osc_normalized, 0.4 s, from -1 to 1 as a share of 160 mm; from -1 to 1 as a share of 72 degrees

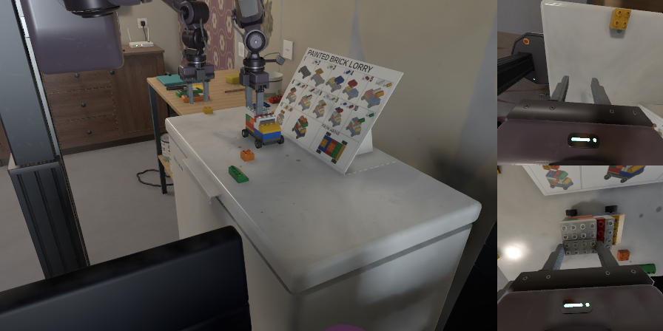R 523 -6 106, 0 0 -100, -1 -100 0, 62. L 401 186 96, 0 0 -100, 100 -1 0, 43. Base. Camera 6 -997 475, 40 79 -46, 89 -45 0

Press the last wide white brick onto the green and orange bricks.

[0.004, 0.003, 0.030, 0.000, 0.000, 0.000, 0.06, 0.003, 0.000, -0.001, 0.000, 0.000, 0.000, 0.21, 0.000, 0.000, 0.000]
